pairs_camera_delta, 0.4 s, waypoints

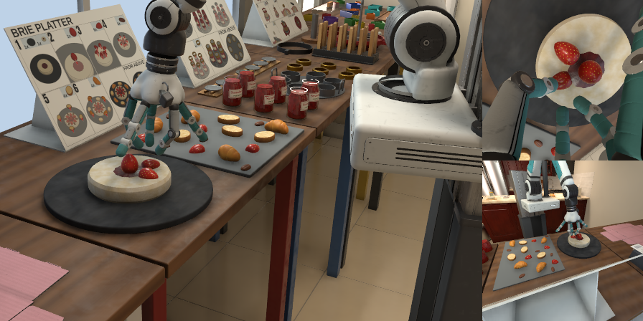R -178 -33 1198, -17 93 32, -77 -33 55, 30, tips 0 -23 147, 111 -36 131, 13 19 146, -14 19 146, -111 -36 131. Camera 1413, 4 -92 -40

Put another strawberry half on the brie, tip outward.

position x=+61 y=-65 z=+116 rotation rx=+1.7 ry=+12.1 rz=-0.7 grip=+3 thumb thumb_x=+0 thumb_y=-2 thumb_z=+0 index index_x=+2 index_y=-1 index_z=-2 middle middle_x=+1 middle_y=+1 middle_z=+0 ring ring_x=-1 ring_y=+1 ring_z=+0 little little_x=-2 little_y=-1 little_z=-2
